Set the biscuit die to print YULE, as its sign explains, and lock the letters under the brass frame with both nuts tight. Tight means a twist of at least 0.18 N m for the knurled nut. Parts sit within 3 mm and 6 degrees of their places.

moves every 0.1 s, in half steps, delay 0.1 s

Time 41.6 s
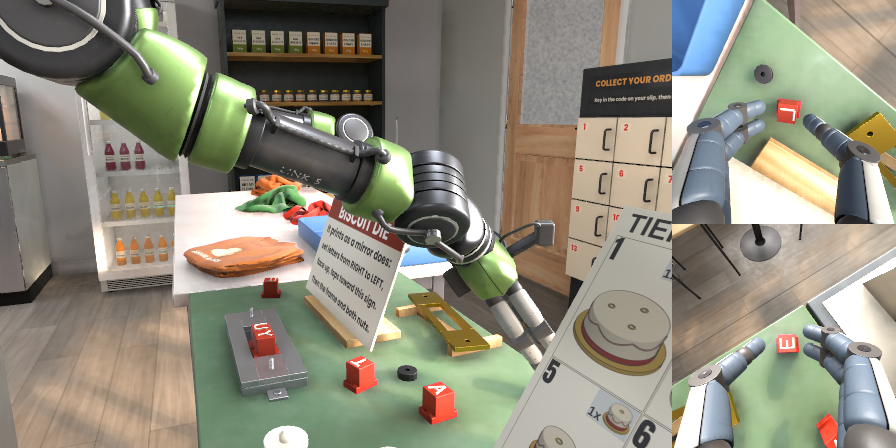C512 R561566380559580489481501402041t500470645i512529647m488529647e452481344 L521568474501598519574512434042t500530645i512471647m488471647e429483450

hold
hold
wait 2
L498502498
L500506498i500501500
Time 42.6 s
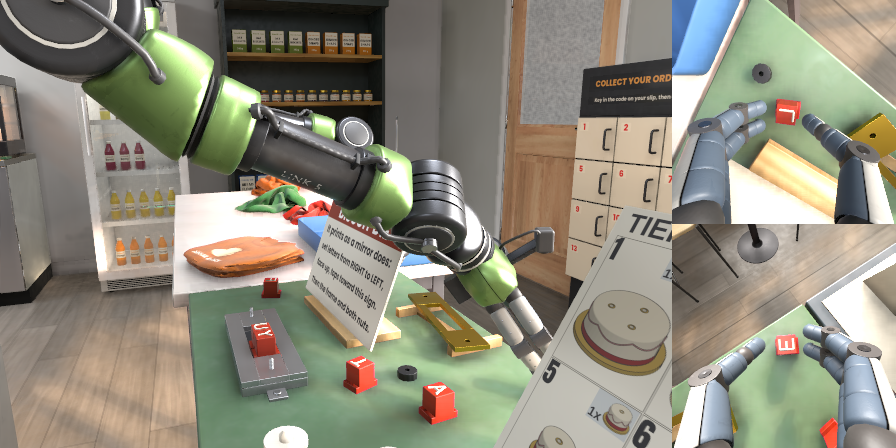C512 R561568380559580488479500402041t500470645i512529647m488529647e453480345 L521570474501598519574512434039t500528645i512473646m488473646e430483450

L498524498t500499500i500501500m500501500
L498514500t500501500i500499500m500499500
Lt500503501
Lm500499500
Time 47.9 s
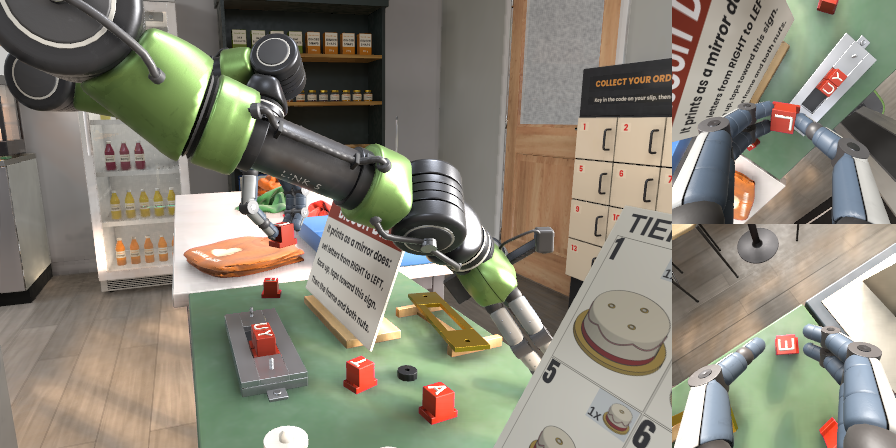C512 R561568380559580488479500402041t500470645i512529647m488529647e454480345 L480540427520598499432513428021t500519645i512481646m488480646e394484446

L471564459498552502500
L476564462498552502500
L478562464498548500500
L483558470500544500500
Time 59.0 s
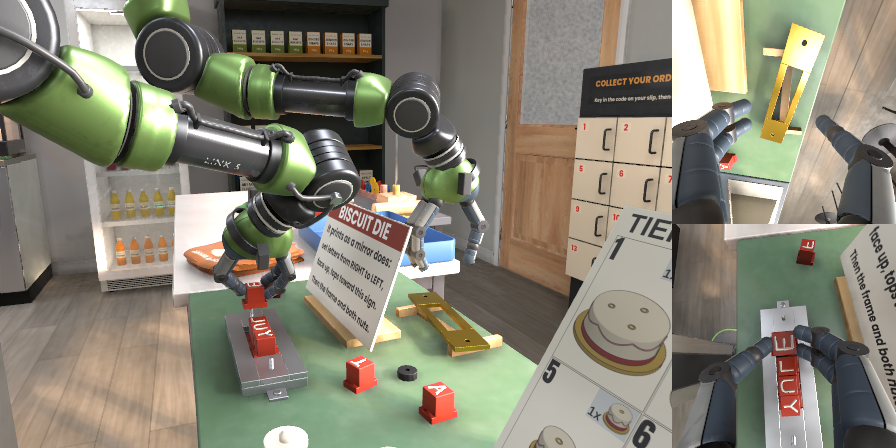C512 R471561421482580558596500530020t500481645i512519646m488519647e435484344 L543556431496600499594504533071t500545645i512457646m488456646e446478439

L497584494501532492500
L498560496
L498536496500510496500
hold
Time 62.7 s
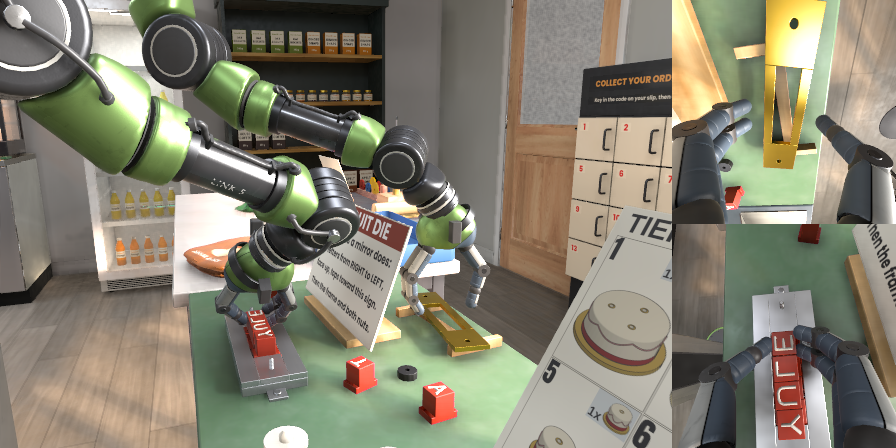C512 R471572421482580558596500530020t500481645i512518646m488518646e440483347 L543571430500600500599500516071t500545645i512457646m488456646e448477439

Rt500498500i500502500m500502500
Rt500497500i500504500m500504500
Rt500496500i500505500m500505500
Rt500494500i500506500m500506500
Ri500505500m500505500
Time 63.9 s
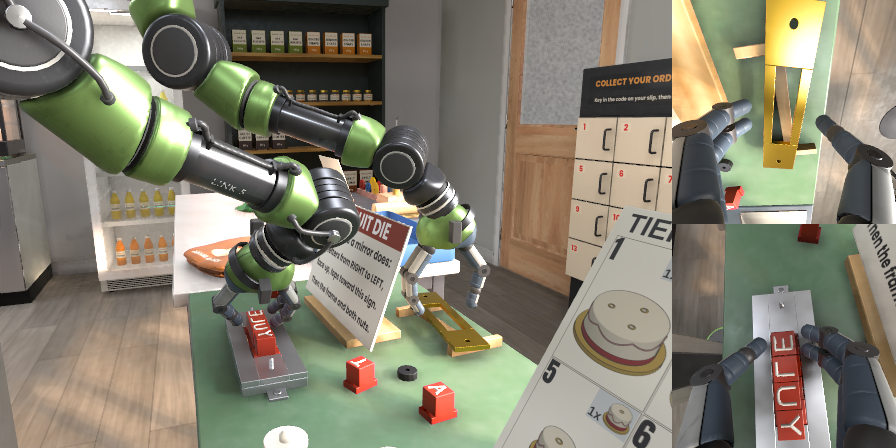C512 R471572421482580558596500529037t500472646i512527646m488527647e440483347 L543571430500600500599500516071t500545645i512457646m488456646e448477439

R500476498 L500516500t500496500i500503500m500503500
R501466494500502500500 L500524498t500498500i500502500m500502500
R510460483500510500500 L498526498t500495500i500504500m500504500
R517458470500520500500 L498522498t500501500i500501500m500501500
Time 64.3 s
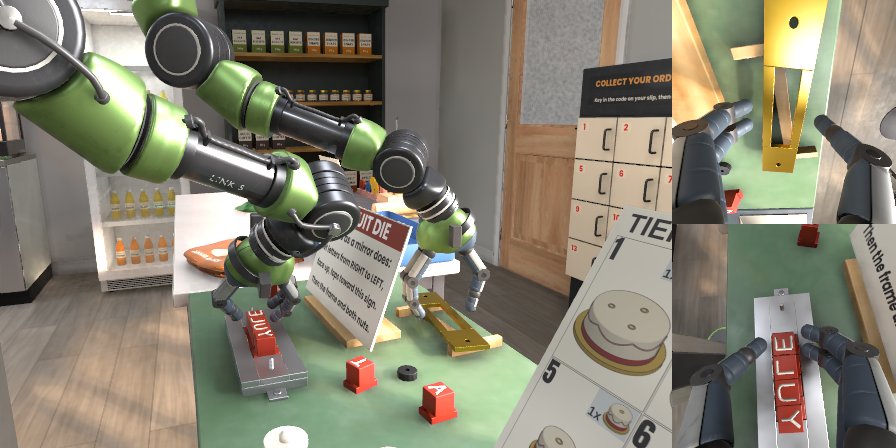C512 R472569421482580558596500529037t500472646i512527646m488527647e439484346 L543573430500600500599500516067t500542645i512458646m488458646e450477439

R526466459500530500500 Lt500501500
R529474453500534500500 Lt500496500i500504500m500504500
R528484457500530500500 L498502500i500505500m500505500
R521490468500522500500 Li500505500m500505500
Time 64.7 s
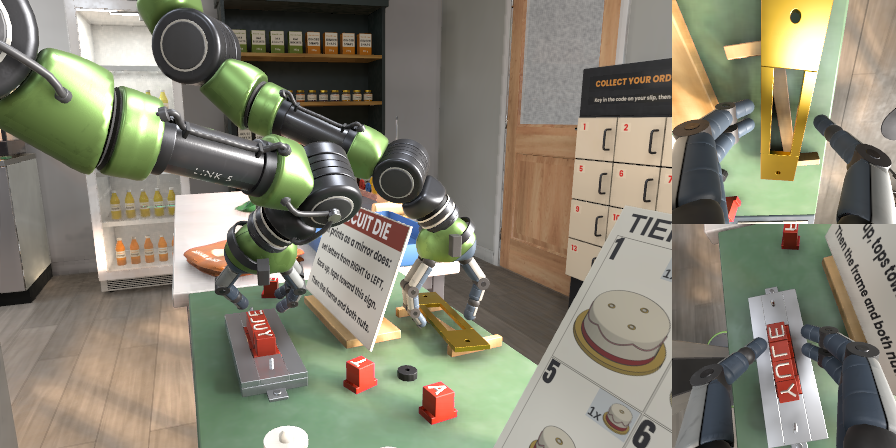C512 R475564415490580559599500517037t500472646i512527646m488527647e433485340 L543576430500600500599500516065t500542645i512460646m488460646e452476438

R512494481500514500500 Lt500495500i500505500m500505500
Lt500495500i500505500m500505500
Lt500495500i500505500m500505500
Lt500495500i500505500m500505500
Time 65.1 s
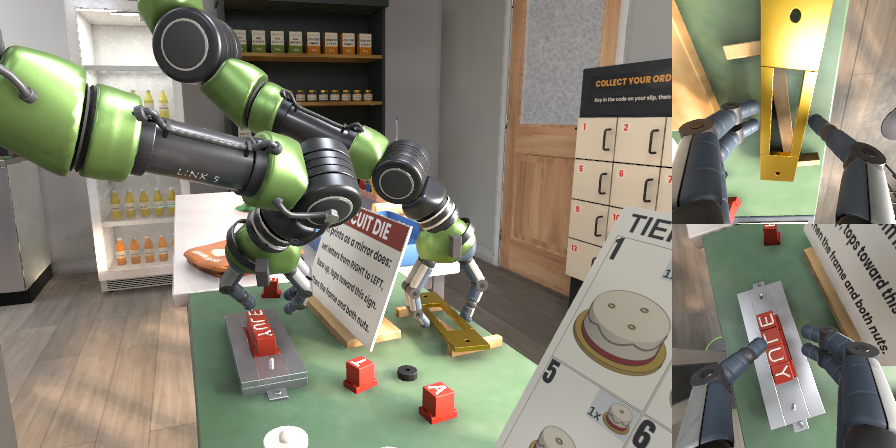C512 R478562411495580560600500507037t500472646i512527646m488527647e430485338 L543576430500600500599500516053t500535645i512466646m488466647e452475438

Lt500495500i500505500m500505500
Lt500497500i500502500m500502500
Lt500493498i500504499m500504499
R500498498 Lt500489497i500508498m500508498
R504496496500504500500 L498496498t500489497
R515488486498512500500 L498488498t500489497i500509498m500509498
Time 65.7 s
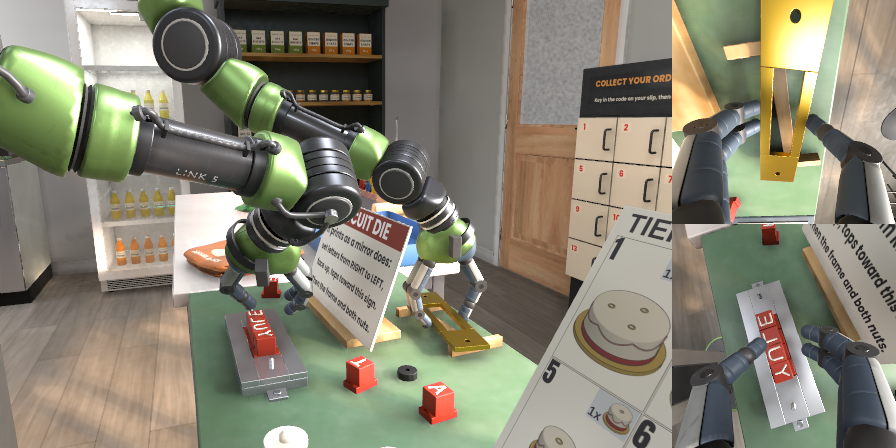C512 R478562411496580560600500507037t500472646i512527646m488527647e429485338 L543576430500600500599500516046t500532645i512468646m488468646e452476438

R528478477498520500500 L498476498
R546466461498532500500 L498454500t500489498
R561456449498542500500 L498430500500500502500
R570450442498550500500 L496402502500498502500
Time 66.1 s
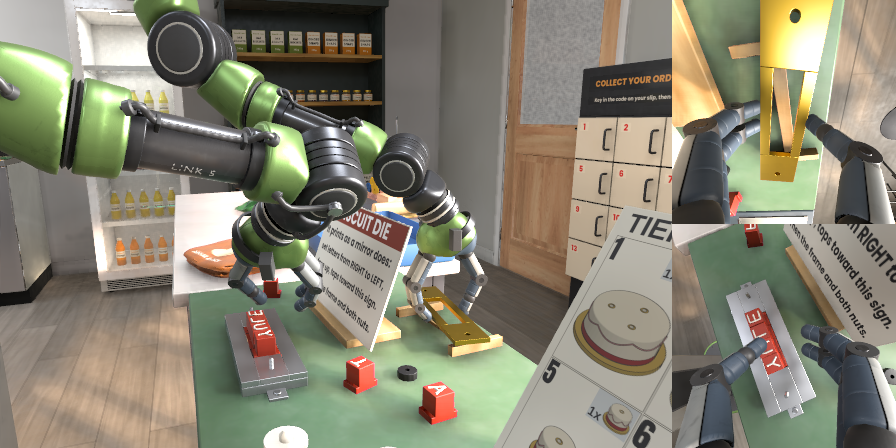C512 R484559407502580559600501495037t500472646i512527646m488527647e428485337 L543572430500600500599500516046t500531645i512468646m488468646e450477438

R574446440498552500500 L496380504500494502500
R576446438498554500500 L494362505500492502500
R576444438498554500500 L494354505500490502500
R578444437498554500500 L488352505500490502500
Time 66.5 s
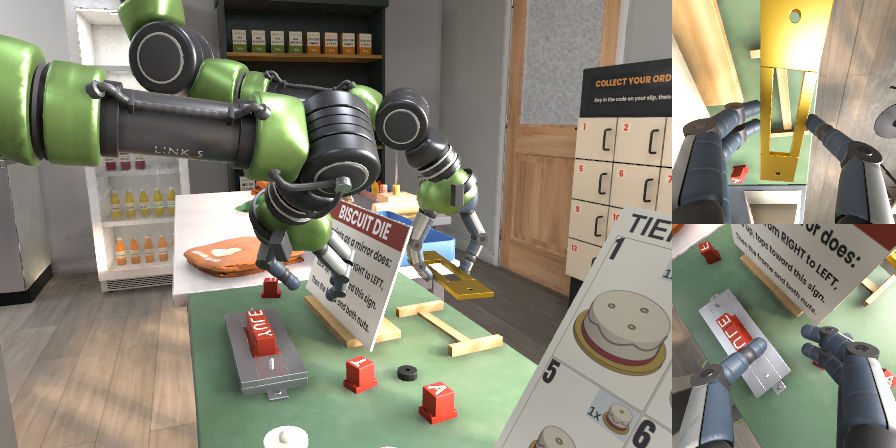C512 R495551398518581556595501469037t500472646i512527646m488527647e423485334 L543555430499600500598501519046t500531645i512468646m488468646e443480440

R578444437498554500500 L482356504500492502500
R578444437498554500500 L457376497500492502500
R578444439498554500500 L428400490502492500500
R574448442498552500500 L397426481
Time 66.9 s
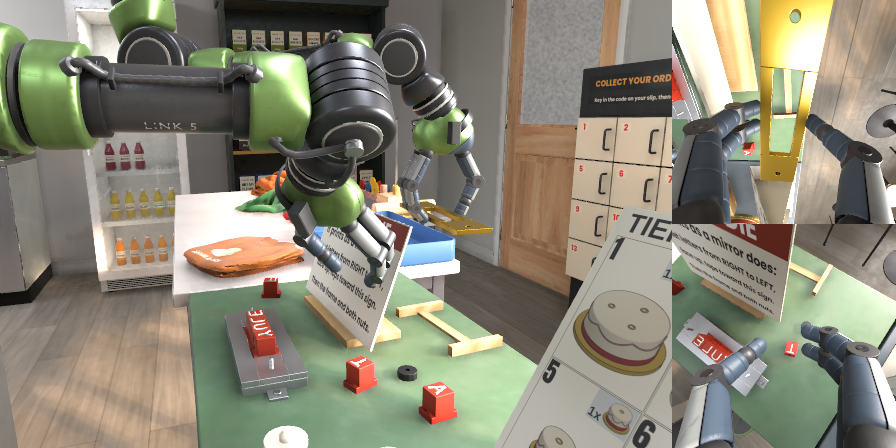C512 R507544389530582549584501446037t500472646i512527646m488527647e421485334 L541536431499600500597501523046t500531645i512469646m488468646e439481440

R567452447498546500500 L375448475502494500500
R552462458498536500500 L364468472
R537472470498526500500 L362488471500496500500
L370520470500496500500
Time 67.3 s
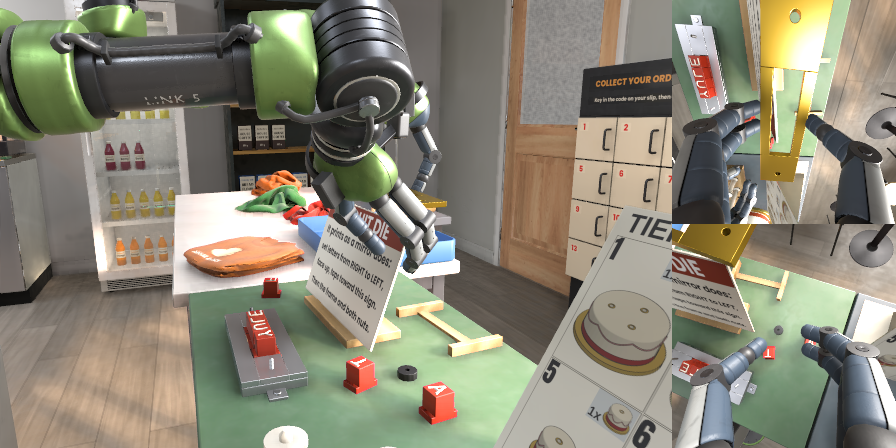C512 R518536380542582538566501425037t500472646i512527646m488527647e421485334 L522526427500600501597500526046t500531645i512469646m488468646e424484442

R509492493 L378550467
L386576468
L390592468500498500500
L392602467
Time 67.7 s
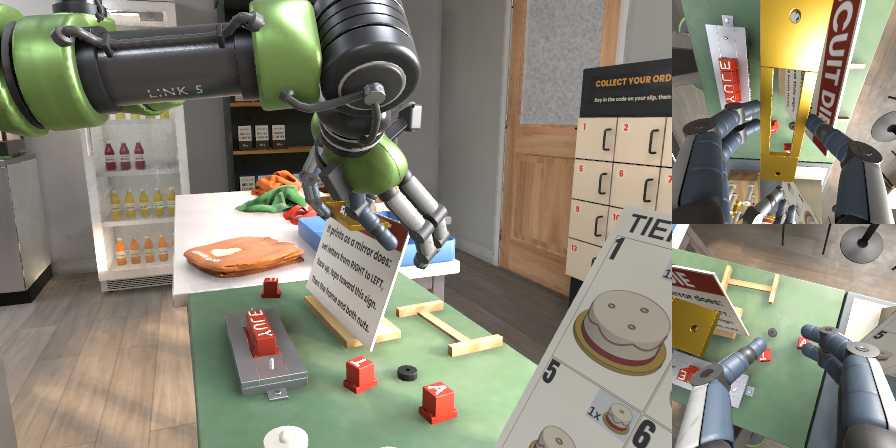C512 R521534378543583536563501422037t500472646i512527646m488527647e422485335 L503533422500600501596500528046t500531645i512469646m488468646e407485446

L394604467498498500500
L394604467498498500500
L398604469
L407596474
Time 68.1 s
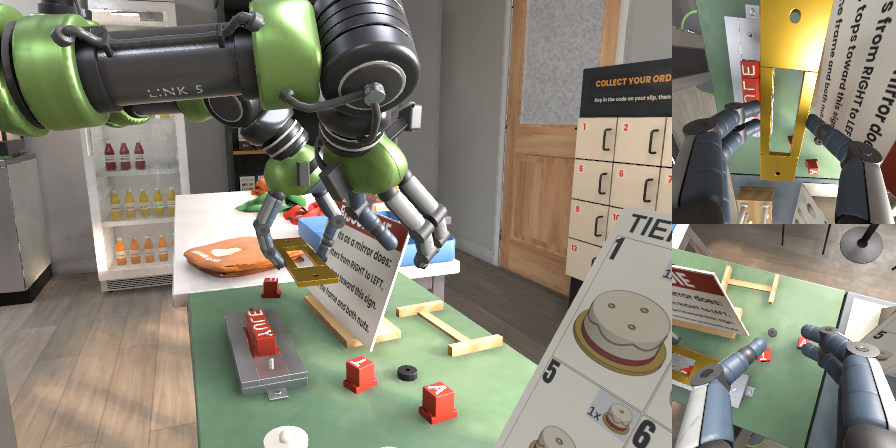C512 R521534378543583536563501422037t500472646i512527646m488527647e422485335 L487549417500600501596500529046t500531645i512469646m488468646e396484452

L421586476498498500500
L444568484
L465548490
L481528496
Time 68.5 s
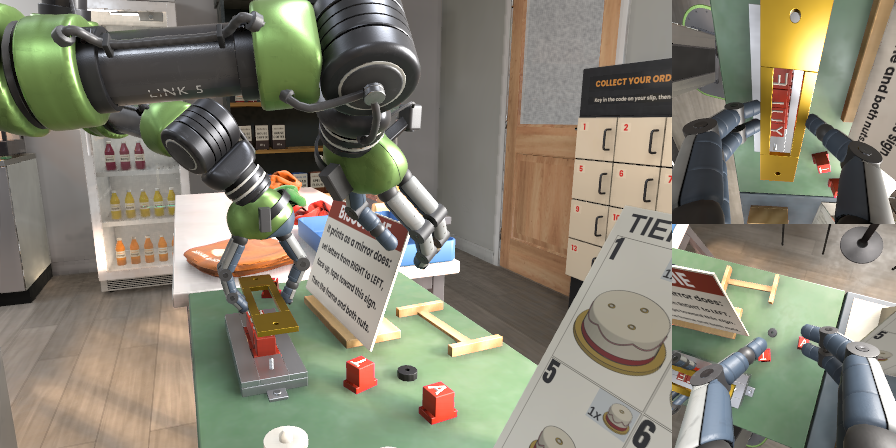C512 R521534378543583536563501422037t500472646i512527646m488527647e422485335 L476563413500600500596500530046t500531645i512469646m488468646e393483458

L492514499
hold
hold
hold
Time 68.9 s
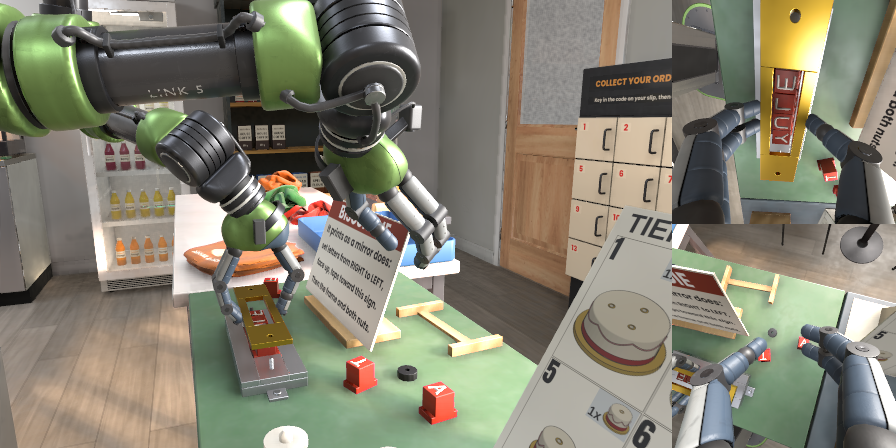C512 R521534378543583536563501422037t500472646i512527646m488527647e422485335 L474566413500600500596500530046t500531645i512469646m488468646e393483459

L498500500
L496502500
L496510500
L498516498
L498516498
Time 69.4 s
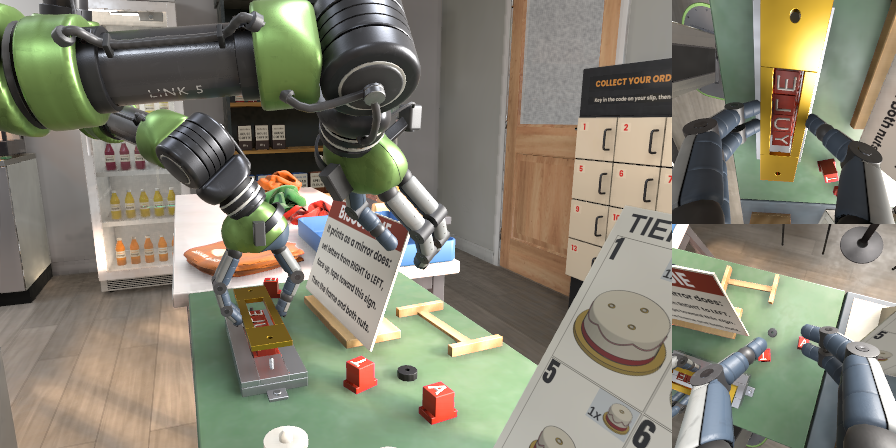C512 R521534378543583536563501422037t500472646i512527646m488527647e422485335 L474566413500600500595501530046t500531645i512469646m488468646e393483459

L500512500
L498506500
L496504500
L496502500
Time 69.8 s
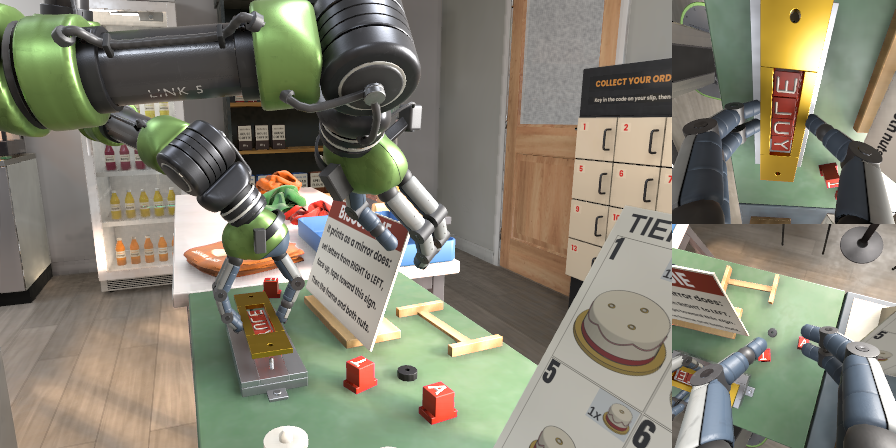C512 R521535378543583536563501422037t500472646i512527646m488527647e422485335 L474569413499600500596501530046t500531645i512469646m488468646e394483458

L498502500
hold
hold
hold
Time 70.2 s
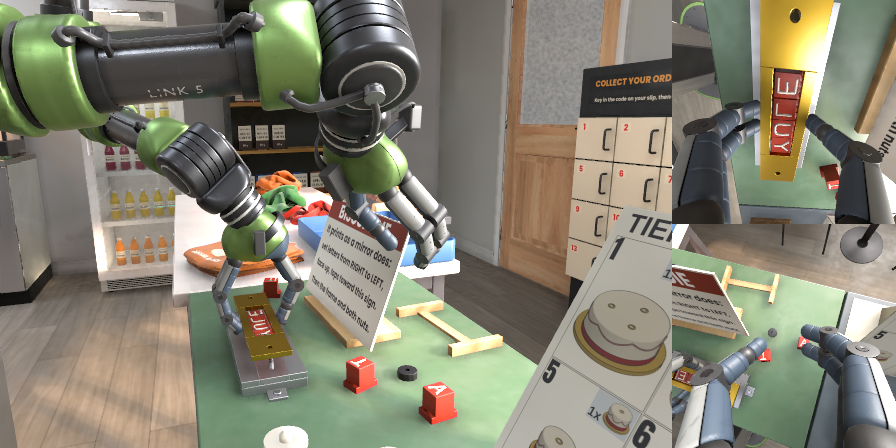C512 R521534378543583536563501422037t500472646i512527646m488527647e422485335 L474569413500600500596501530046t500531645i512469646m488468646e394483458

L498504500
L498508498
L498510498
L500508498
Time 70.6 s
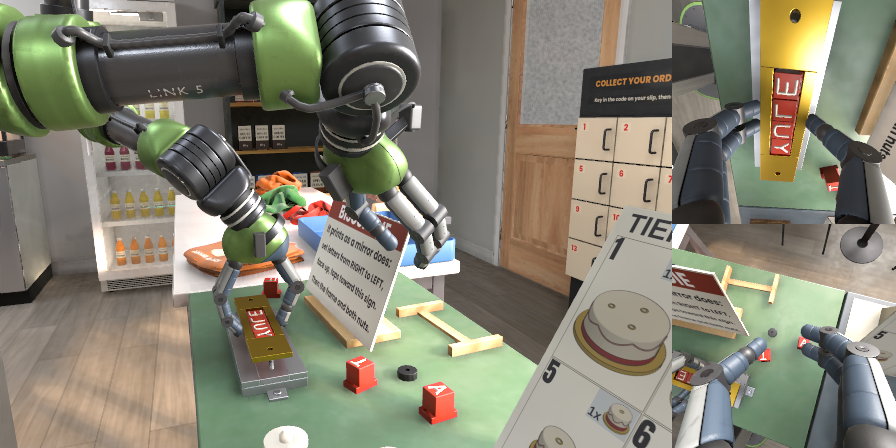C512 R521534378543583536563501422037t500472646i512527646m488527647e422485335 L474570413500600500596501530046t500531645i512469646m488468646e394483458

L500506500
hold
L498502502
L496500502
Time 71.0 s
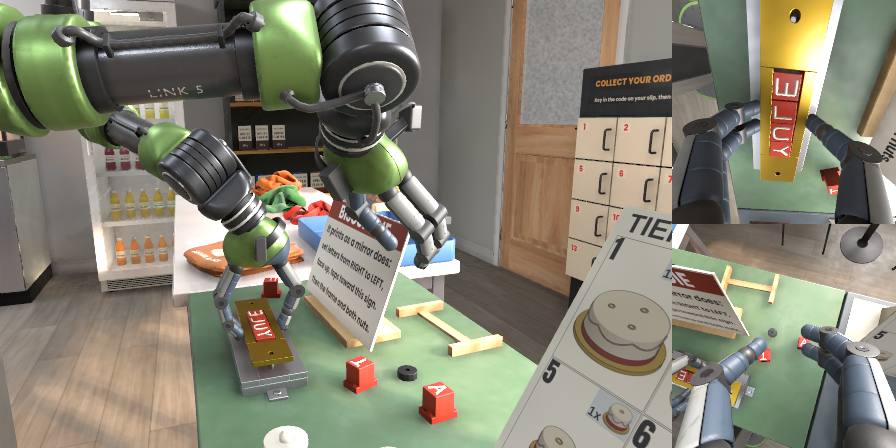C512 R521535378543583536563501422037t500472646i512527646m488527647e422485335 L474571413500600500596501530046t500531645i512469646m488468646e395483457

L496500500
L496500498
hold
L498500498
L500504498
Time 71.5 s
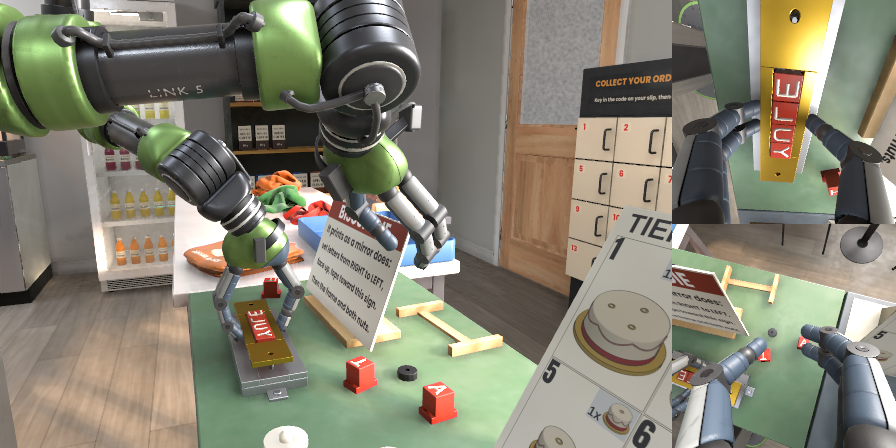C512 R521535378543583536563501422037t500472646i512527646m488527647e422485335 L474572413500600500596501530046t500531645i512469646m488468646e395483457

L500508500
L498510500
L498510502
hold
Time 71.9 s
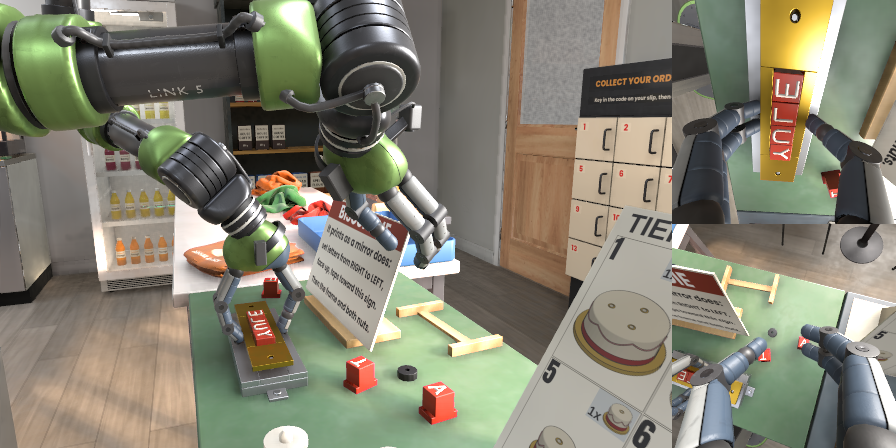C512 R521534378543583536563501422037t500472646i512527646m488527647e422485335 L474573413500600500596501530046t500531645i512469646m488468646e395483457

hold
hold
R500500500500502500500 L498502500500500502500t500492499i500507499m500507499
R502504500498504500500 Lt500497500i500502500m500502500
R506518501496510504500 Lt500501500i500499500m500499500
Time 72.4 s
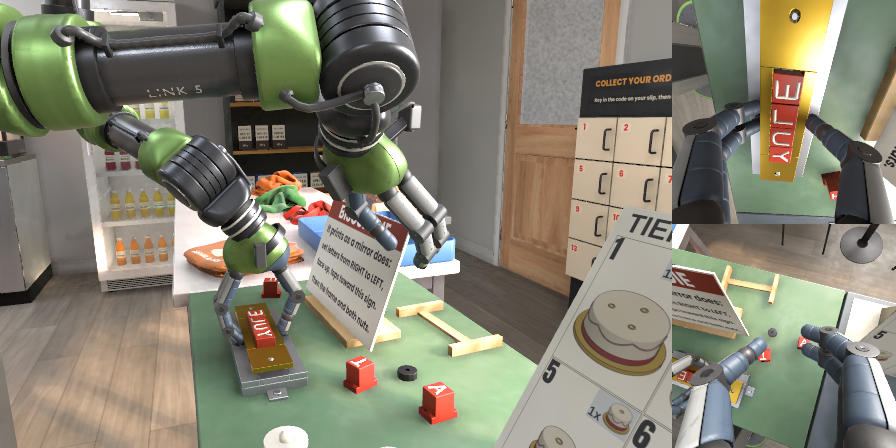C512 R521534378543583536563501422037t500472646i512527646m488527647e422485335 L474573413500600500596500530046t500531645i512468646m488468646e396483457

R512532501493518509500 Lt500502500i500498500m500498500
R520552502491528513500 Lt500504500i500497500m500497500
R528564503490536517500 L498500500t500505500i500496500m500496500
R528568503488542521500 L498498500t500510500i500492500m500492500
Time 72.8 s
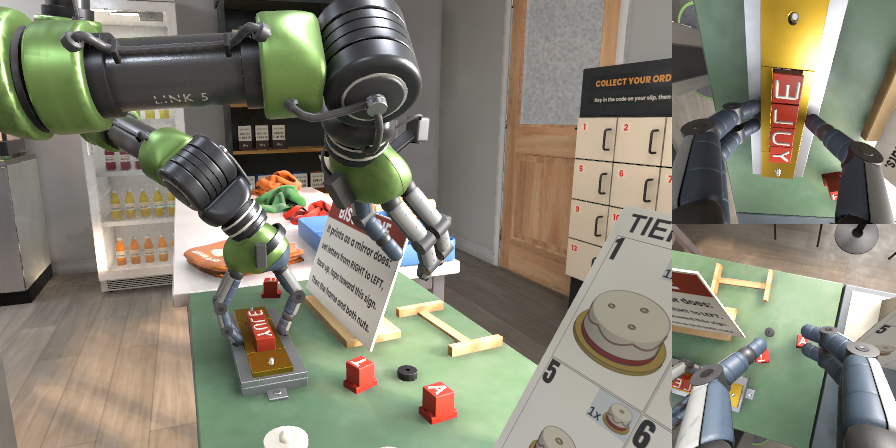C512 R522539378543585530557501418037t500472646i512527646m488527647e423485335 L474573413499600500596501530049t500532645i512466647m488466647e396483457

R526560503488544523500 L498492500t500511500
R521546504489546525500 L498478500t500510500i500496500m500496500
R515532504489546525500 L498464500500498500500t500496501i500505500m500505500
R511522505491546527500 L496454500500494502500t500488501i500512500m500512500
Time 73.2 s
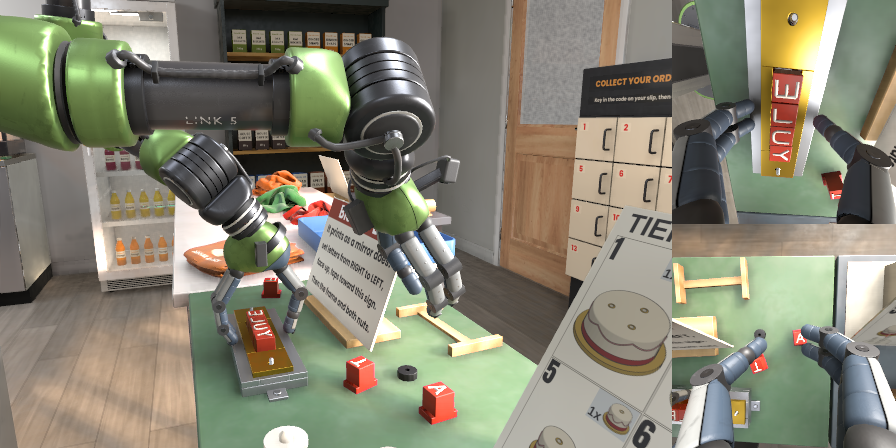C512 R527549378537592515537501407037t500472646i512527646m488527647e429485336 L474572413499600500596501530067t500543645i512459647m488459647e395483457

R509516505493546527500 L496450502498486504500t500488500i500512500m500512500
R507516505495546527500 L494456503497476506500t500496500i500502500m500502500
R507518509497546526500 L494466505495464509500t500496499i500504499m500504499
R500530520499546528500 L492476505495456511500t500496500i500504500m500503500
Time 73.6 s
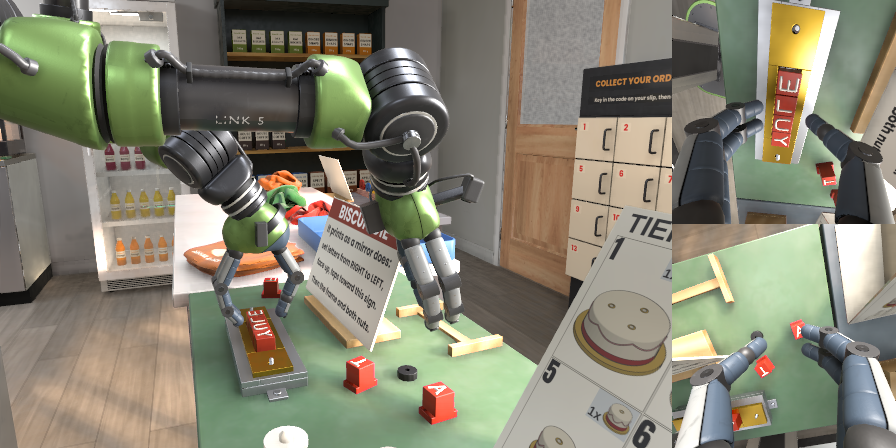C512 R528552379526597503513500401037t500472646i512527646m488527647e434485337 L474566413497600499594503535046t500533646i512469647m488470647e394483458

R494542535501544528500 L492482505493452513500t500496499i500504499
R484560556503544528500 L490486505493450513500t500493498i500506499m500506499
R475572571505542526500 L490488505491450513500t500499500i500501500m500501500
R473576569504536522500 L491488507491448513500t500495499i500504499m500504499
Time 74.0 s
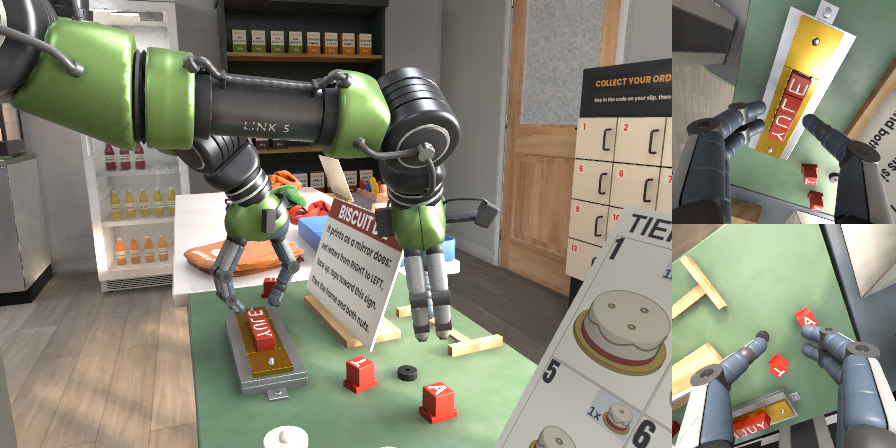C512 R528558383511599499489500401037t500472646i512527646m488527647e440484340 L473562414492600494582510556039t500529645i512473646m488473647e395483456

R476570559504528516500 L491488507489448511500t500501502i500499501m500499501
R484554538503518510500 L491488507489448511500t500501501
R490536519 L489488507489448509500
R495520509 L488488505489448509500
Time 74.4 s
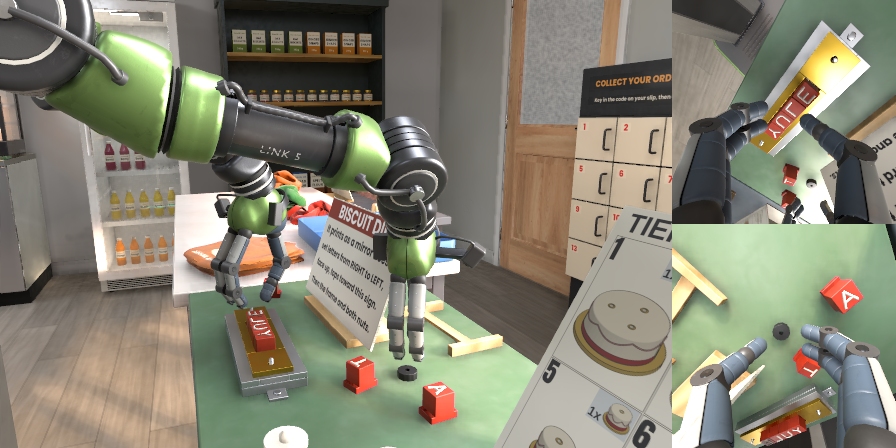C512 R524570393500600499472500404037t500472646i512527646m488527647e445483344 L472561415489598486563518576036t500527645i512474646m488474647e396483454

L488486505487448507500
L491486507487450507500
L489488507487450505500
L489488507487450505500
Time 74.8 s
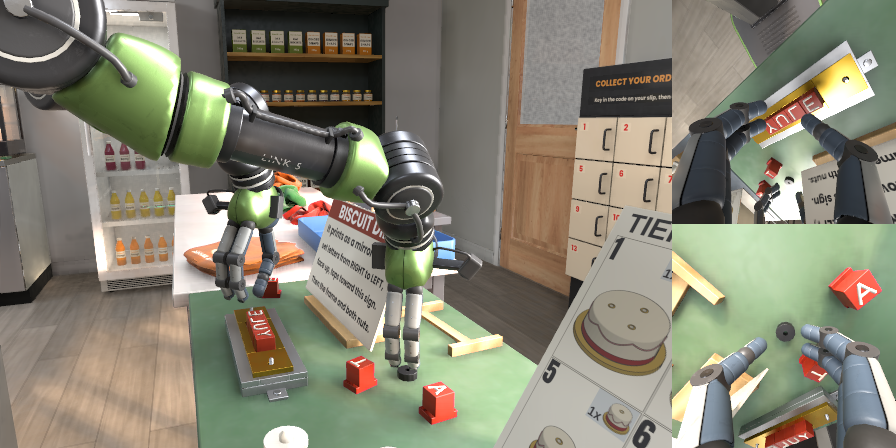C512 R524572394499600500470500405037t500472646i512527646m488527647e446482345 L470559416490597476539526588038t500528646i512473647m488473647e394483454

L489488507484448504500
L489488507484448504500
L487488507484448502500
L488488505486448500500
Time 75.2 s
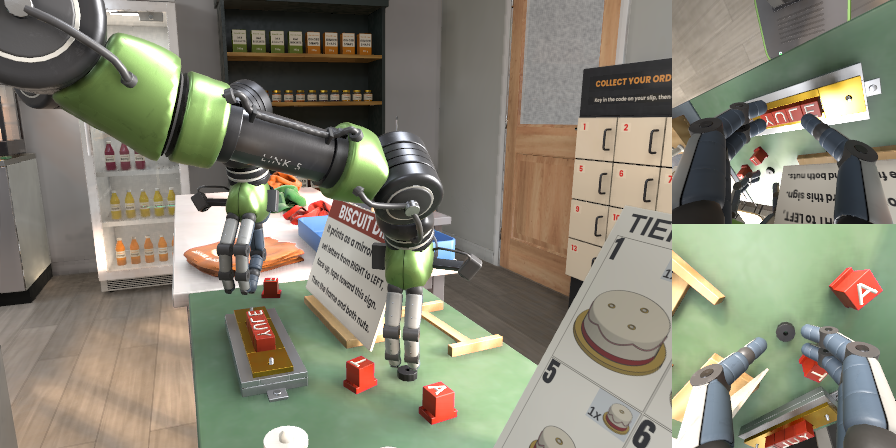C512 R524572394500600500470500405037t500472646i512527646m488527647e446482345 L469557417495594466513534593038t500528646i512473647m488473647e391483453

L488488505486448500500
L493486509488448499500
L499484510490448499500
L507484513492448499500
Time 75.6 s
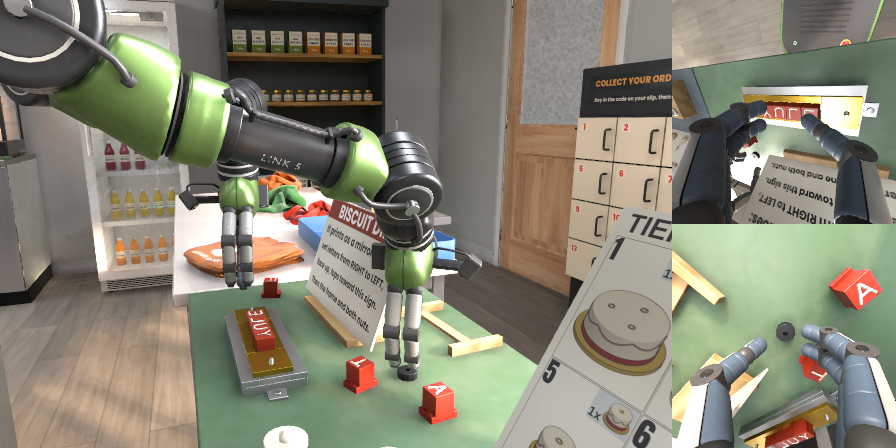C512 R524572394500600500470500405037t500472646i512527646m488527647e446482345 L468555417506591459487541590038t500528646i512473647m488473647e387482453

L518482514496448498500
L524482516498448498500
L526480517498448500500
L528480517498446500500
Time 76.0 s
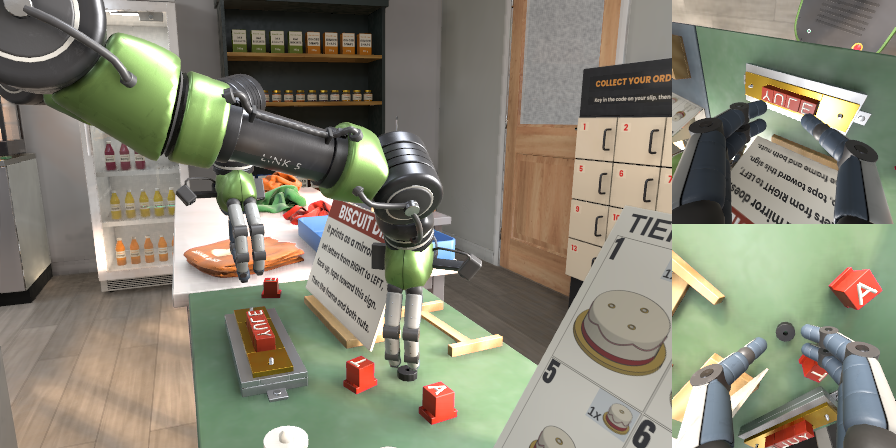C512 R524572394500600500470500405037t500472646i512527646m488527647e446482345 L470553420518590459464544582038t500528646i512473647m488473647e385481453

L528478519500446500500
L528480517500446500500
L528480517500446500500
L528480517500446500500
